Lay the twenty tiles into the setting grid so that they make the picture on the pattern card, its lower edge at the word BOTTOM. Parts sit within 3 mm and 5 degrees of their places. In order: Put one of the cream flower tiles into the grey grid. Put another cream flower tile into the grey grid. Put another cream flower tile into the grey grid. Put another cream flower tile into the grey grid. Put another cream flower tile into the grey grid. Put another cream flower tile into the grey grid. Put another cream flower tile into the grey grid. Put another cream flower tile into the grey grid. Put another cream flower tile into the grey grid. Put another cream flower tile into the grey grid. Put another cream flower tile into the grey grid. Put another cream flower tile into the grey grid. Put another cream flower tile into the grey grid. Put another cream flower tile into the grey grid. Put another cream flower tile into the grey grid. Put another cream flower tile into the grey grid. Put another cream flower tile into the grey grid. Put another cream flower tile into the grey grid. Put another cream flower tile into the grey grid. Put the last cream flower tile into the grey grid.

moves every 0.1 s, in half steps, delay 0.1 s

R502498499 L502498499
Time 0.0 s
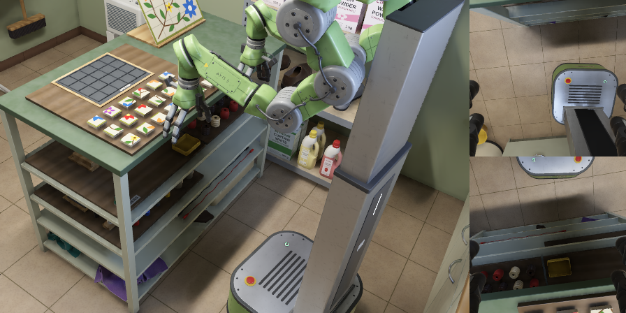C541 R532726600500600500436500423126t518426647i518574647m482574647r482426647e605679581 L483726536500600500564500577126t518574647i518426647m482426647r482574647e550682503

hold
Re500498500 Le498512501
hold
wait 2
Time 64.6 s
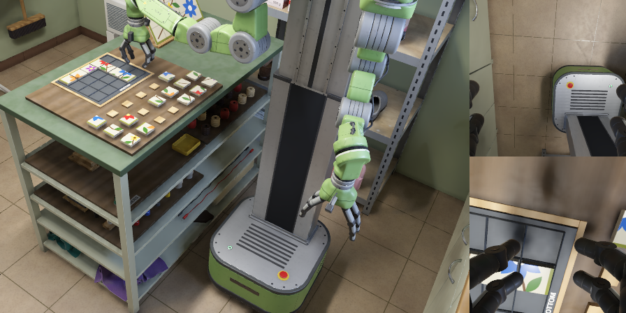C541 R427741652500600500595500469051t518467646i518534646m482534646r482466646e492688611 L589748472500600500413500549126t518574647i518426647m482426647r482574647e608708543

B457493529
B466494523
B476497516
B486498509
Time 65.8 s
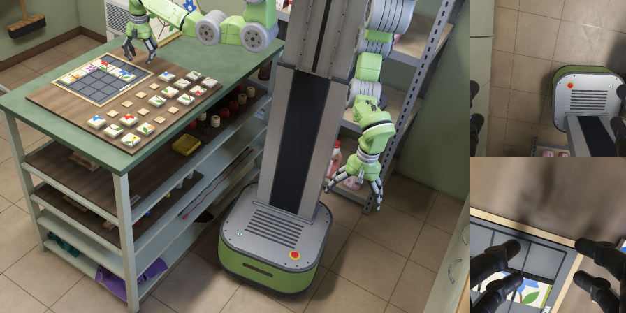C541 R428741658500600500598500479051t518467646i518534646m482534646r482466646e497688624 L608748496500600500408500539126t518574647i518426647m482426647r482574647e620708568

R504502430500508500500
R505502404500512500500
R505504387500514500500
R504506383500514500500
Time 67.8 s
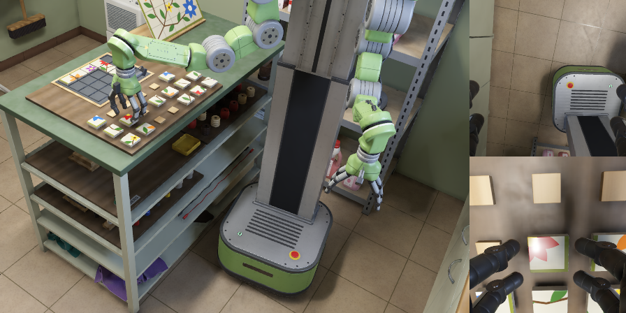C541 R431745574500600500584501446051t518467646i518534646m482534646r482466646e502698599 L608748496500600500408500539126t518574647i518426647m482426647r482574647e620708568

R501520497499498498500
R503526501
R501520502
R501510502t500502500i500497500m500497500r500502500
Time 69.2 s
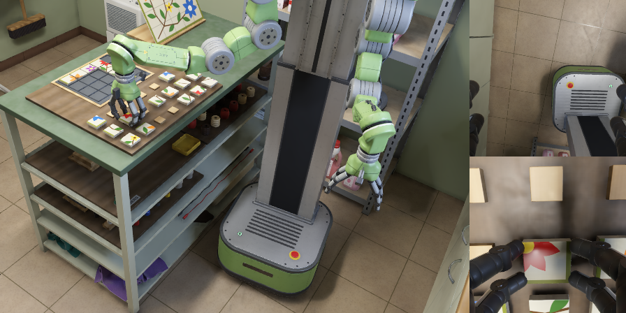C541 R430749573500600500584500446041t518471646i518528646m482528646r482471646e502700599 L608748496500600500408500539126t518574647i518426647m482426647r482574647e620708568

R492468530500526500500
R484482554500548500500e492492514
R474494574500570500500e488496519
R471498587500582500500
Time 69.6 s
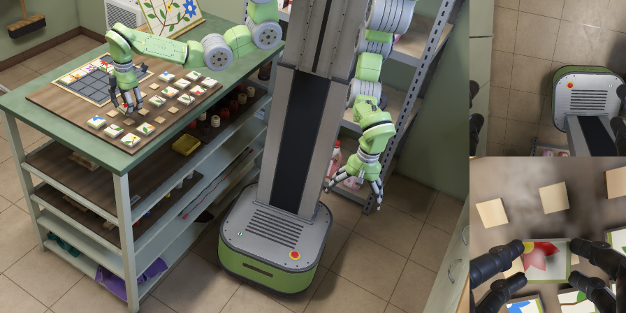C541 R427744582500600500566500425041t518471646i518528646m482528646r482471646e500698600 L608748496500600500408500539126t518574647i518426647m482426647r482574647e620708568

R470498593500586500500
R468498594501588502500
R468498594503588501500
R469498596502588499500
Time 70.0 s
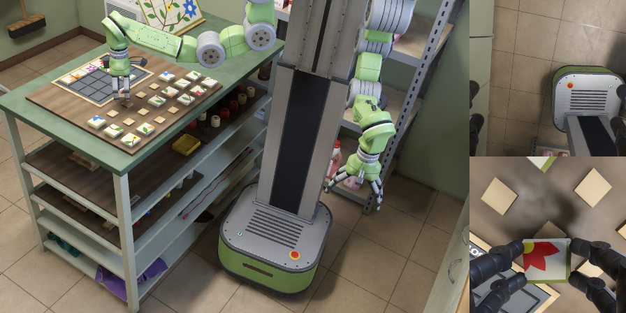C541 R420744602500600499508499400041t518471646i518528646m482528646r482471646e496699606 L608748496500600500408500539126t518574647i518426647m482426647r482574647e620708568

R469498596500588500500
R469498596501588502500
R471496595503588501500
R470496593503588501500
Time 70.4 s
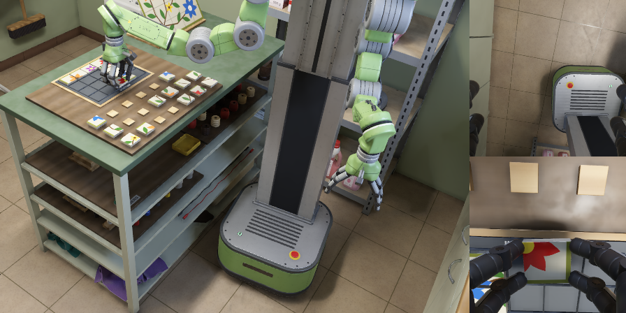C541 R413744622500600500444500417041t518471646i518528646m482528646r482471646e488699612 L608748496500600500408500539126t518574647i518426647m482426647r482574647e620708568

R470498593501588502500
R470498593501588502500
R469496596501588502500
R470496593501588502500
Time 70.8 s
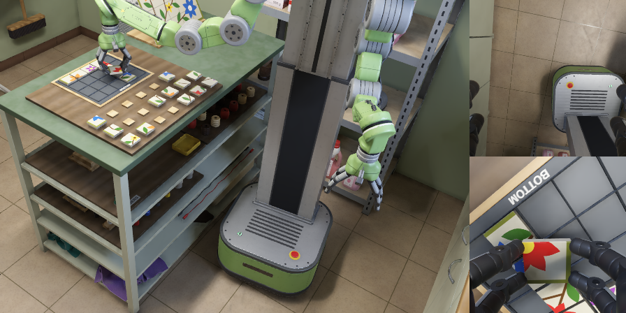C541 R406744642501600500405501469041t518471646i518528646m482528646r482471646e479697621 L608748496500600500408500539126t518574647i518426647m482426647r482574647e620708568

R470496593501588502500
R470496590503584501500
R474498581503576501500
R481506561502558503500
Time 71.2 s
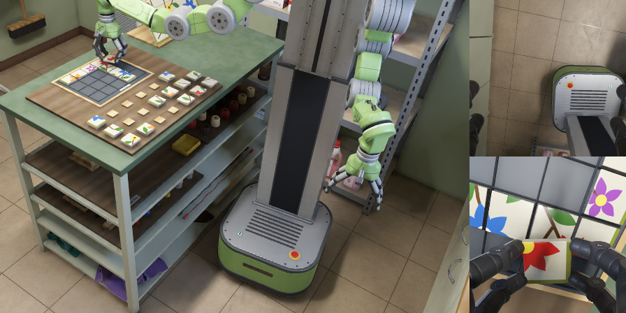C541 R399744662502600500405502532041t518471646i518528646m482528646r482471646e470690632 L608748496500600500408500539126t518574647i518426647m482426647r482574647e620708568

R489514539502538503500
R496510516502518503500
R499502503
R502498499501500502500
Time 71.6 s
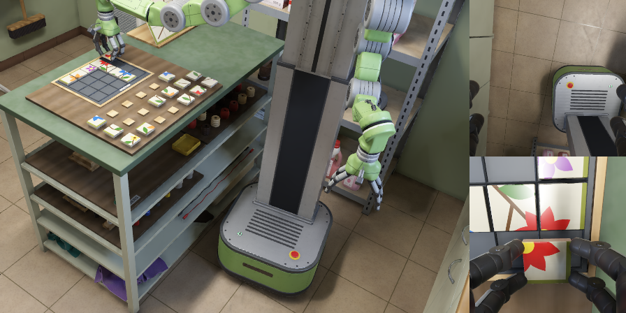C541 R396747670500600500416500554041t518471646i518528646m482528646r482471646e466685637 L608748496500600500408500539126t518574647i518426647m482426647r482574647e620708568

hold
R502502499
R502514499
R501524497
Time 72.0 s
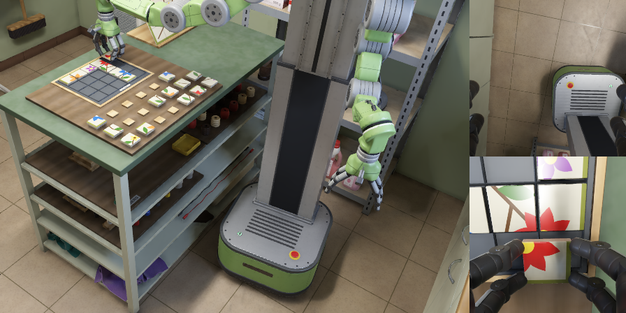C541 R396747670500600500416500554041t518471646i518528646m482528646r482471646e466685637 L608748496500600500408500539126t518574647i518426647m482426647r482574647e620708568

R501520497498500501500
R502506499t500512497i500483496m500484496r500518496
R504498500502500503500t500504499i500494499m500494499r500506499
R504494500504500507500t500499500i500501500m500501500r500499500
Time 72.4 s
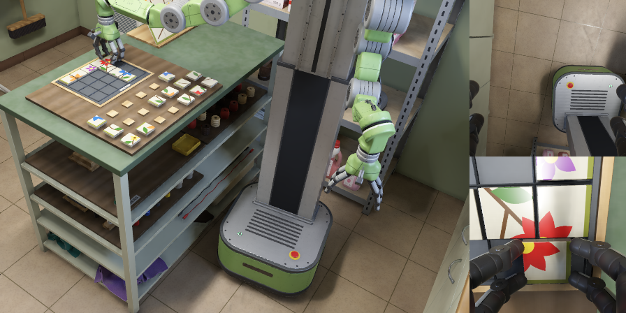C541 R396751669500600500416500554042t518471646i518528646m482528646r482471646e466686637 L608748496500600500408500539126t518574647i518426647m482426647r482574647e620708568

R504492500506500510500t500499500i500501500m500501500r500499500
R503492501508500514500t500498500i500501500m500501500r500499500
R496494505508500514500t500498500i500502500m500502500r500498500
R487494510506500510500t500498500r500498500
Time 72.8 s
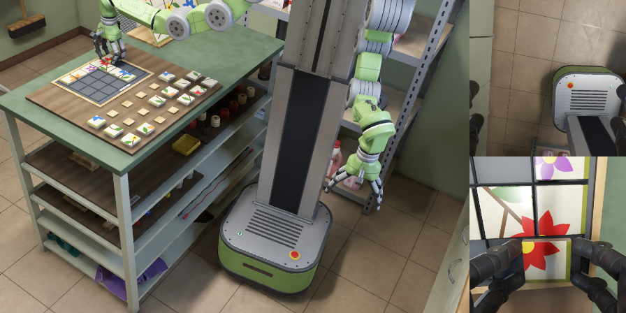C541 R396750670492600505416490554046t518468646i518531647m482531646r482468647e471692635 L608748496500600500408500539126t518574647i518426647m482426647r482574647e620708568

R484496512i500503500m500502500
R486498511m500502500
hold
R498498501r500499500
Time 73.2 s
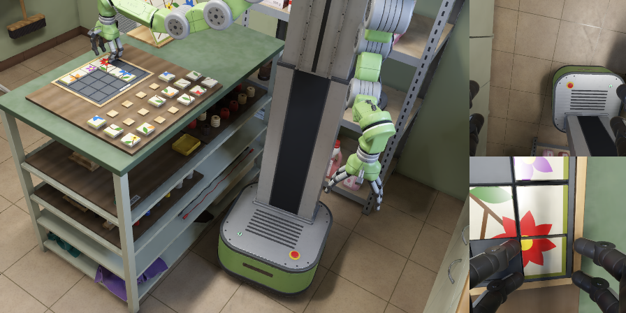C541 R392749672489599507417487554050t518467646i518533646m482533646r482467646e470691635 L608748496500600500408500539126t518574647i518426647m482426647r482574647e620708568

Rm500501500
Rt500499500
hold
R503498501
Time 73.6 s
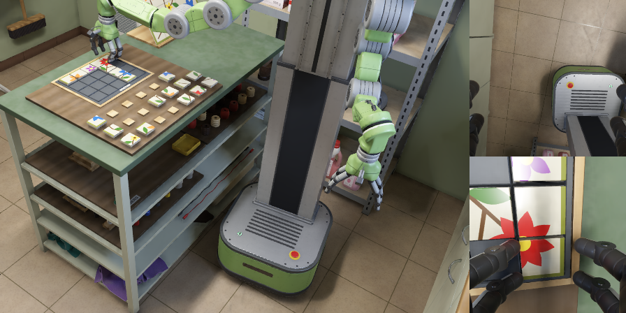C541 R392749672489599507417487554051t518466646i518533646m482533646r482466646e469690635 L608748496500600500408500539126t518574647i518426647m482426647r482574647e620708568

R510488497496500493500
R522470489489500481500
R527464479488496479500
R525478468493490488500
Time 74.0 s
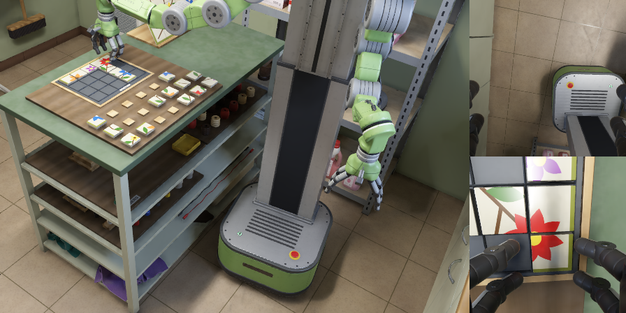C541 R395745670497600502416496554051t518466646i518533646m482534646r482466646e468688636 L608748496500600500408500539126t518574647i518426647m482426647r482574647e620708568

R529494447497480495500
R540498420499466498500
R550498397500456500500
R555498385499452498500
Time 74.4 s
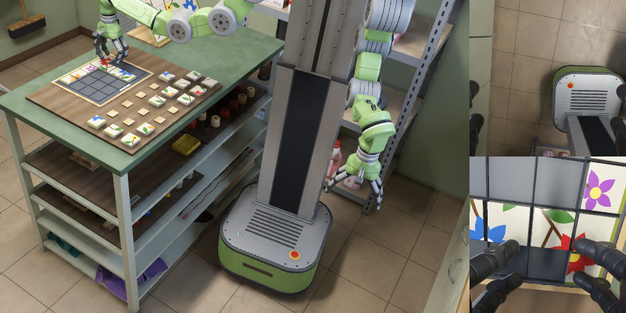C541 R402744657499600500407499537051t518466646i518533646m482534646r482466646e472693631 L608748496500600500408500539126t518574647i518426647m482426647r482574647e620708568

R555500383499450498500
R555500383499450498500
R556500384499450498500
R556500384499450498500
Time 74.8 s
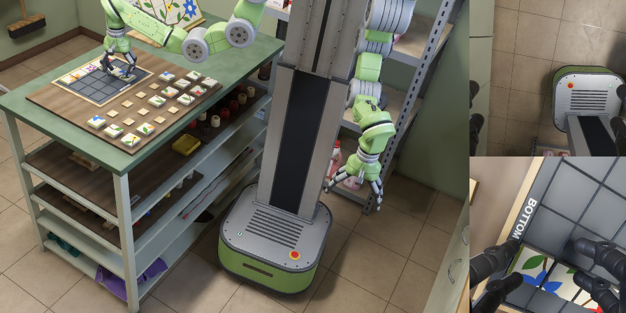C541 R414744632499600500400499501051t518466646i518533646m482534646r482466646e485702618 L608748496500600500408500539126t518574647i518426647m482426647r482574647e620708568

R557500382498450497500
R557498382498450497500
R557500382499450498500
R558500383499450498500
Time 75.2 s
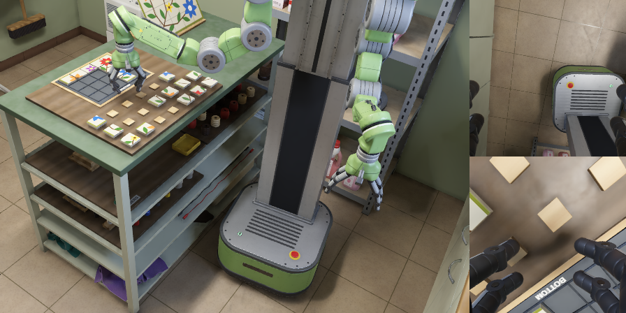C541 R425744606499600500407500464051t518466646i518533646m482534646r482466646e497705609 L608748496500600500408500539126t518574647i518426647m482426647r482574647e620708568

R558498383499450498500
R555498383499450498500
R555500385499450498500
R554500393497452499500
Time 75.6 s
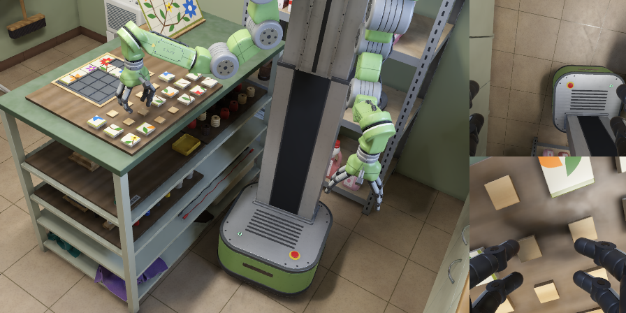C541 R437744581500600501426501433051t518466646i518533646m482534646r482466646e506706602 L608748496500600500408500539126t518574647i518426647m482426647r482574647e620708568

R544502410497460499500
R532508437497472499500
R519508465499484498500
R508502486
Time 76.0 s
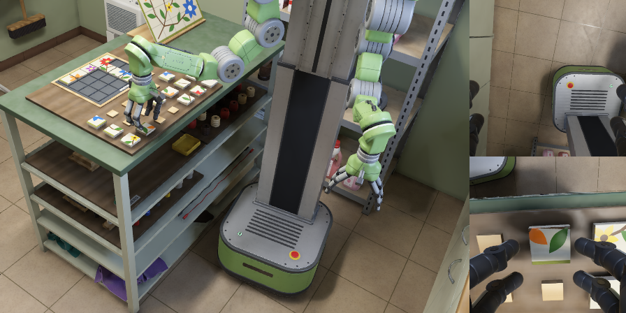C541 R445745564500600501445500416051t518466646i518533646m482534646r482466646e510707598 L608748495500600500408500539126t518574647i518426647m482426647r482574647e620708568

R503500498
Re510478505
hold
R501510502498500501500
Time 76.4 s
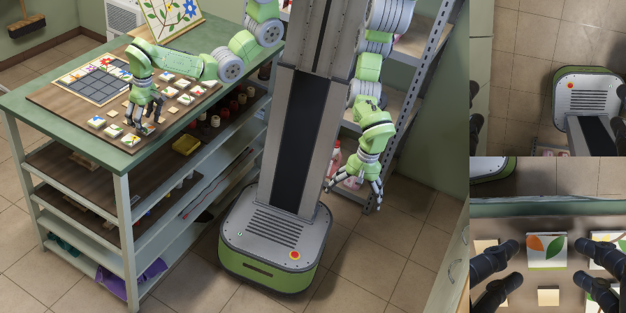C541 R446745563500600500446501416051t518466646i518533646m482534646r482466646e510707598 L608748496500600500408500539126t518574647i518426647m482426647r482574647e620708568

R502528503
R502532503e510512505
R501520502e508504505
R501510502t500504500i500495500m500495500r500505500e504502502
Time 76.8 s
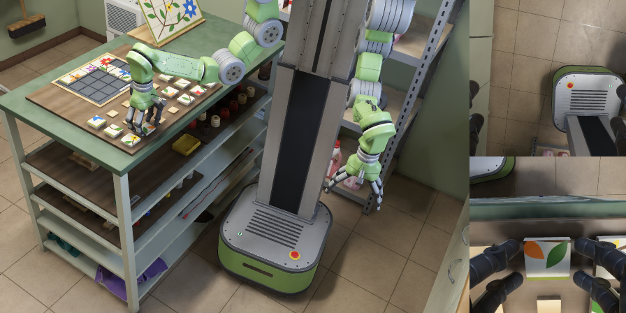C541 R446751564500600500446500416051t518466646i518533646m482534646r482466646e511709598 L608748495500600500408500539126t518574647i518426647m482426647r482574647e620708568

R501504502
Rt500504500i500495500r500505500
Rt500504500i500499500m500500501r500500501
Ri500494499m500494499r500506499
Rt500509498i500485496m500485496r500515496
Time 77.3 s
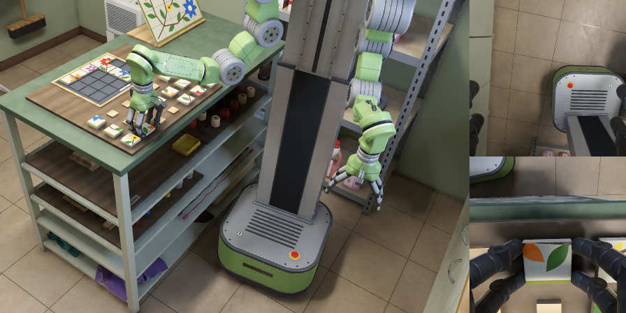C541 R446752564500600500446500416044t518470647i518530647m482531647r482469647e511710599 L608748496500600500408500539126t518574647i518426647m482426647r482574647e620708568

Rt500515495i500476492m500476492r500524492
R501490502t500516495i500476492r500524492
R501472502i500477493m500477493
R495462508500496500500
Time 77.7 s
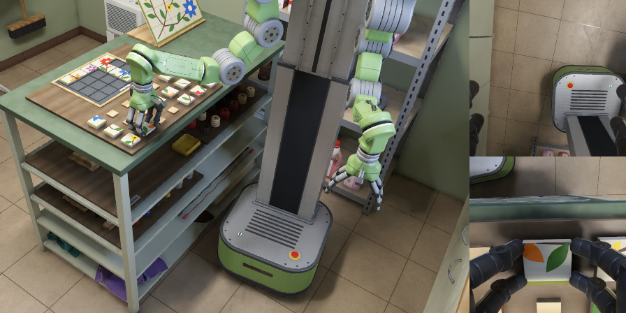C541 R446750564500600500446500416041t518471646i518528646m482529646r482471646e511709599 L608748496500600500408500539126t518574647i518426647m482426647r482574647e620708568

R483464518500488500500
R462476537500472500500
R436488557500456500500
R417496571500444500500
